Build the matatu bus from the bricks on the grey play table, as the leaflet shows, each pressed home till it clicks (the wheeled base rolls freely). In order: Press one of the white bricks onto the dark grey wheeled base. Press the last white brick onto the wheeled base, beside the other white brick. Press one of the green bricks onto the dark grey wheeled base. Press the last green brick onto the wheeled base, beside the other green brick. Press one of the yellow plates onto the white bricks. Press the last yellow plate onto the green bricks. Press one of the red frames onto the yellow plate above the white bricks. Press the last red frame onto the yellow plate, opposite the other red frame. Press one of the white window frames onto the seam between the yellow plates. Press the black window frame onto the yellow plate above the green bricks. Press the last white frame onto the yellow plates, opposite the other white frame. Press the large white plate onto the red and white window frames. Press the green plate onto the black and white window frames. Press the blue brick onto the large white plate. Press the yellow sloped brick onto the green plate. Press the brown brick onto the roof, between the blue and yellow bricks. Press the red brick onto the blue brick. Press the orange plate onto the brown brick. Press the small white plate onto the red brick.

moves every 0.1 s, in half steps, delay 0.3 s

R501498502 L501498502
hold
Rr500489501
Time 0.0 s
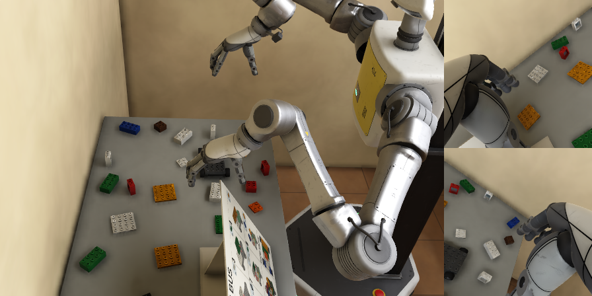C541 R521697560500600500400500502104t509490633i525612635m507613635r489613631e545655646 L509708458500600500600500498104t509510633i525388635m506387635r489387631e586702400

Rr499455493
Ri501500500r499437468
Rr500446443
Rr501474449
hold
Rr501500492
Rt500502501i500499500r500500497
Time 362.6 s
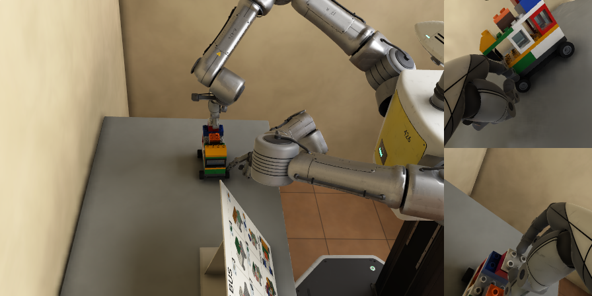C541 R506730541496600500494499600013t516530622i518571623m507549567r489547560e550630570 L535764513466594497594534498000t527415602i531381630m505456570r489459563e541684448

R503516499t499509498
R503510499t499509498
R503502499t499508498 Li500502501
R503494499t499508498i501492498
R503494499t499508498 Li500503502
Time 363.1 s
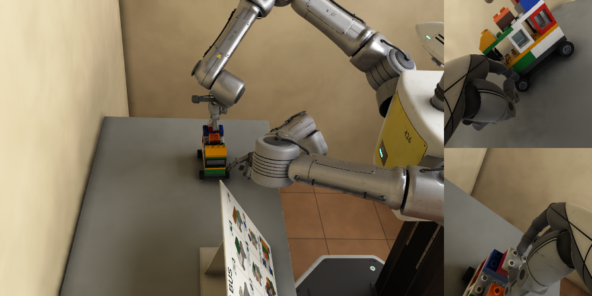C541 R506731541496600501494499600014t516530622i518571622m507549567r489547560e550631570 L535765513466594497594534498000t527415602i531380630m505456570r489459563e541684448

Rt499509498
Rt499509498
Rt499509498
Rt499506498i501494498
Rt499502499i500498499
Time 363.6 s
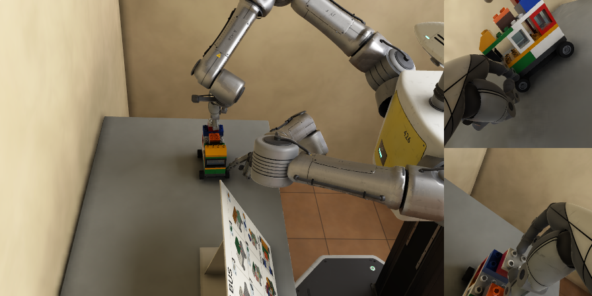C541 R506731541496600500494499600014t516530622i518571623m507549567r489547560e550630570 L535764513465594497594535498000t527415602i531381631m505456570r489459563e541684448

Rt500499500i500501500
Li501503500
Rt500498500i500501500
Rt500498500i500502500 Li500502500
Rt499496500i499503500
Rt499495500i499504500m500499502r500499502
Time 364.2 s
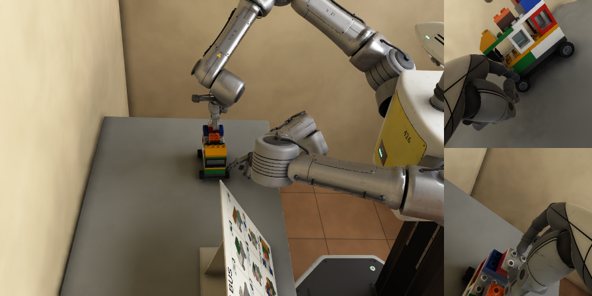C541 R506731541496600500494499600014t516530623i518572623m507549567r489547560e550630570 L535764513465594497594535498000t527415602i531381631m505456570r489459563e541684448

Rm500499506r500498505
Rr500499506 Li500503501
R503494499m500500507r500499506
R503480499m500500506r500499505
R501466498m500500506r500498504 Li500503502
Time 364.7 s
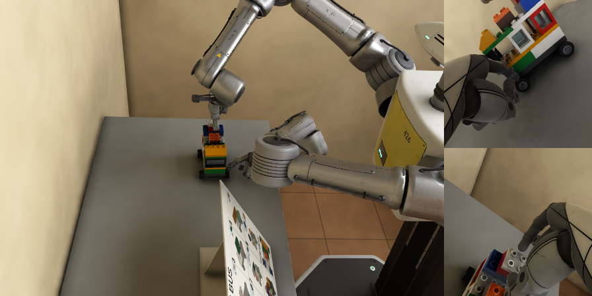C541 R506731541496600500494499600021t515525623i517576623m507548570r489546562e550630570 L535765513465594497594535498000t527415602i531381630m505456570r489459563e541684448

R501458498m500499504r500499503 Li499503502
R503460499r500499502
R503476499
R501490498
hold
